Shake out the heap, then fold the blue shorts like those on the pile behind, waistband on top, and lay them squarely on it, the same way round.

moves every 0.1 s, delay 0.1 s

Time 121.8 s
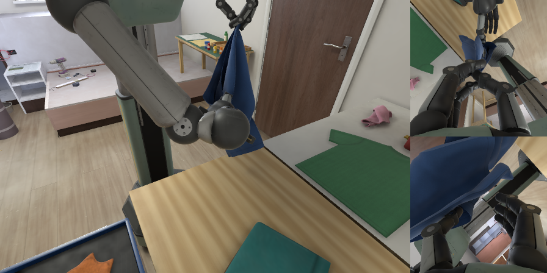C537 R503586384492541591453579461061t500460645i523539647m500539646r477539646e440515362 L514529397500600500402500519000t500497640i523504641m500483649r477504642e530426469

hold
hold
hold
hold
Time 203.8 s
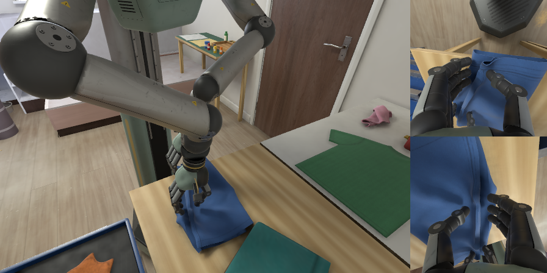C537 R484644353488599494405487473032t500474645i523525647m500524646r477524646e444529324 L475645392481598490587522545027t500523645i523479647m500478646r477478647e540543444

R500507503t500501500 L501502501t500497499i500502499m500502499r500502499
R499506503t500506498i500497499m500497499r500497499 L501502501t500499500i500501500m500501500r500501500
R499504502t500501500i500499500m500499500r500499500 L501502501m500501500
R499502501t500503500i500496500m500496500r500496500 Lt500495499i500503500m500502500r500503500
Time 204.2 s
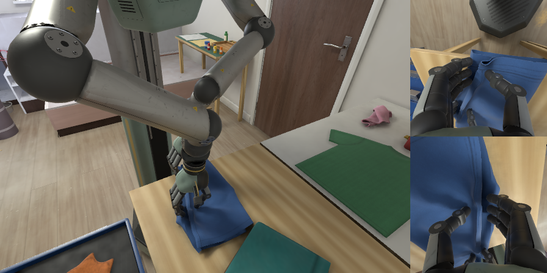C537 R484647354488599494405487473028t500477644i523523646m500523646r477523646e444530325 L476647392481598490587522545023t500521644i523481646m500480646r477481646e540544445

R499501501t500503501 L499500501t500498500i500502500m500502500r500502500
R498500500i500496500m500496500r500496500 L498500500t500497500i500504500m500504500r500504500
R496500500t500504500i500496500m500496500r500496500 L497500500t500498501
R496500500t500504500i500496500m500496500r500496500 L497500500t500497500i500504500m500504500r500504500
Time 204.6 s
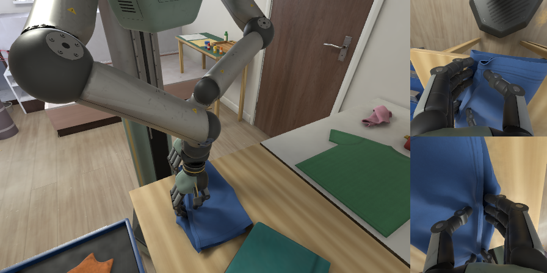C537 R484648354488599493405487473021t500480645i523519646m500519646r477519646e444531325 L476647392481598490587522545018t500518644i523483646m500482646r477483646e539544445

R496500501t500504500i500496500m500496500r500496500 L497500500t500497500m500504500
R496500501t500504500i500496500m500496500r500496500 L498500500t500496500i500504500m500504500r500505500
R497500500t500504500i500496500m500496500r500496500 L498500500t500496500i500504500m500504500
R497501500t500504500i500496500m500496500r500496500e503497499 L498500500t500496500i500504500m500504500r500505500
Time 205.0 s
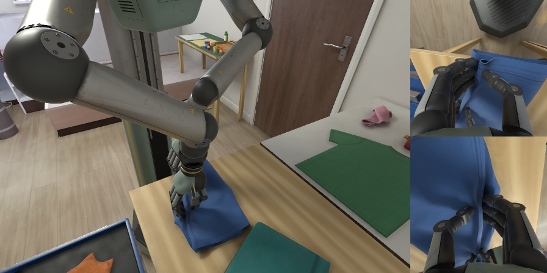C537 R483648353488599493405487473013t500483645i523515646m500515646r477515646e443531325 L475647391481598490587522545011t500515645i523487646m500486646r477487646e538544444

R496501500t500504500i500496500m500496500r500496500e503497499 L497500500t500496500i500505500m500504500r500505500
Rt500504500i500496500m500496500r500496500 Lt500496500i500505500m500504500r500505500
R498500501t500504500i500495500m500496500r500496500 Lt500496500i500505500m500504500r500505500
Rt500504500i500495500m500496500r500496500 Lt500496500i500505500m500504500r500505500
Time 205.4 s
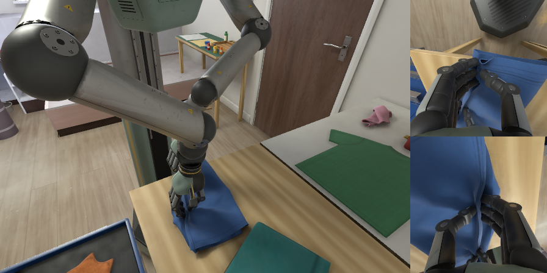C537 R482648353488599494405487473005t500487644i523510646m500510646r477510646e443529324 L474648391481598490587522545002t500511645i523492647m500491646r477493647e537545444

Rt500504500i500495500m500496500r500495500 Lt500495500i500506500m500504500r500505500
Rt500504500i500495500m500495500r500495500 Lt500495500i500506500m500505500r500505500
Rt500502500i500495500m500494500r500495500 Lt500495500m500505500
Rt500500499i500495500m500493499r500495500 Lt500494499m500506499
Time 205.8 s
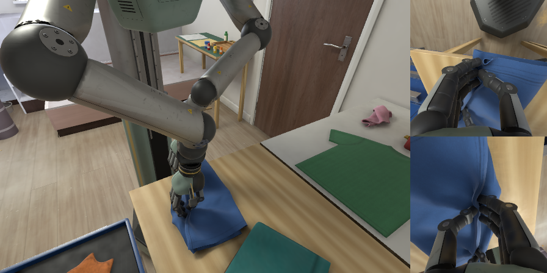C537 R481648353488599494405487473001t500490645i523505647m500508647r477506647e443529324 L474648391481598490587522545000t500507645i523497647m500494647r477498647e537545444

Rt500505498i500498499m500495498r500498499 Lt500491496i500506497m500506497r500505497
Rt500514494i500494497m500491496r500494497 Lt500483491i500509495m500511495r500509495
Rt500522490i500491495m500488494r500491495 Lt500477486i500512493m500515492r500512493
Rt500523488i500490495m500486493r500490495 Li500509495r500510495
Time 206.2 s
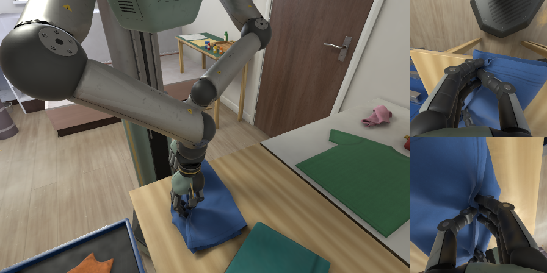C537 R481648353488599494405487473000t500489645i523501646m500507648r477502646e443529324 L474648391481598490587522545000t500505645i523502645m500493648r477502645e537545444

Rt500522488 Lt500481488r500507497
Ri500495497 Li500502499
Lm500519492
Rm500483493 Li500501500
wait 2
R500496501 L500497502
R500490501 L500493502
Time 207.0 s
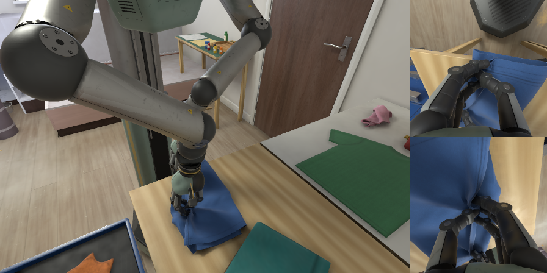C537 R481648353488599494405487473000t500492644i523495643m500509648r477496644e443529324 L474648390481598490587522545000t500501643i523510642m500490649r477506644e537545444

R501486501 L501490502
R501484500 L502488502
R501483501 L501488502
R500484501 L501489502t500484490
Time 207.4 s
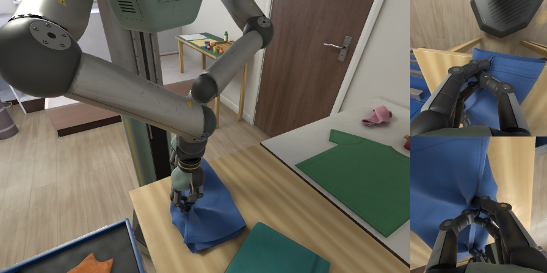C537 R481643353488599494405487473000t500493644i523494642m500509648r477495643e442527323 L474644391481598490587522545000t500500643i523510641m500490649r477507644e539543444

R500489501 L501492502
Lr500503498
L499498501
R500499501
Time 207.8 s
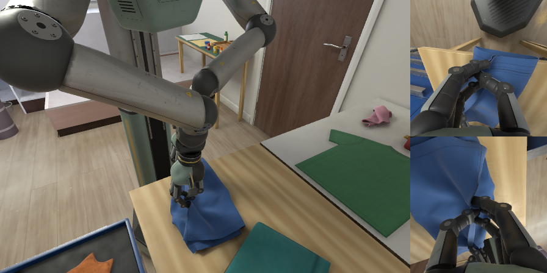C537 R482638353488599494405487473000t500493644i523493642m500509648r477494643e441525322 L475641391481598490587522545000t500499642i523510641m500489649r477508643e541542444

hold
hold
R501495502 L501497502
R502488502500500499500 L502494503
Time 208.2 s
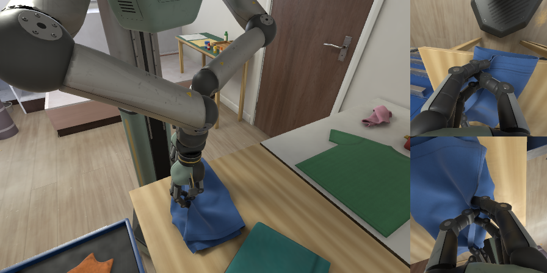C537 R482638353488599494405487473000t500493644i523493642m500509648r477494643e441525322 L475641391481598490587522545000t500499642i523510641m500489649r477508643e540542444

R503481503501500498500 L504490504
R503476503501500498500 L504487504
R503474503501500497500 L504487504
R502476503502500496500 L504488504
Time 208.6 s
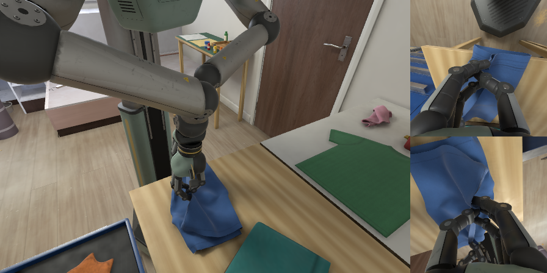C537 R483630354491599495404490473000t500493644i523493642m500509648r477494643e439522321 L476636392481598490587522545000t500499642i523510641m500489649r477508643e543540444

R501481501502501496500 L503490503e505492498
R500486500502500496500 L501492503
R498493500502500496500
R496500498502500496500 L498501501
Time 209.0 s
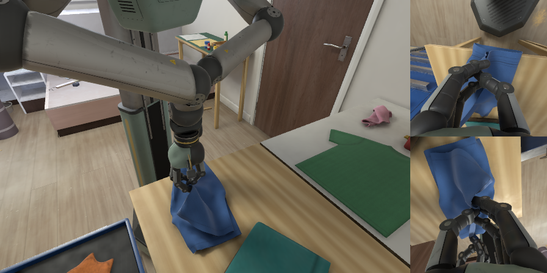C537 R484623354497600498404497473000t500493644i523493642m500509648r477494643e433517319 L477632392481598490587522545000t500499642i523511641m500489649r477507643e545537444

R492508497502500496500 L496504500
R488514494502500496500 L494507499
R486516493502500496500 L493509499
R486517493502500496500 L492509499
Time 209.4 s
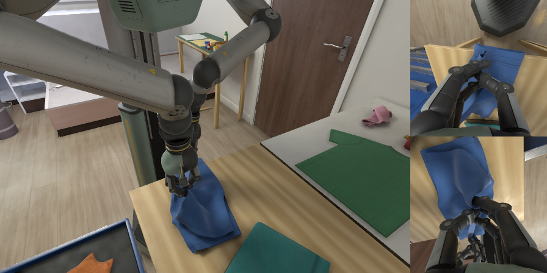C537 R480627353503600501404503473000t500493644i523493642m500509648r477494643e425516319 L476634391481598490587522545000t500499642i523511641m500489649r477507643e544538443

R488518494501500496500 L494509499
R491518495501500496500 L495510500
R492517497502500496500 L495510499
R493516499502500496500 L495509499
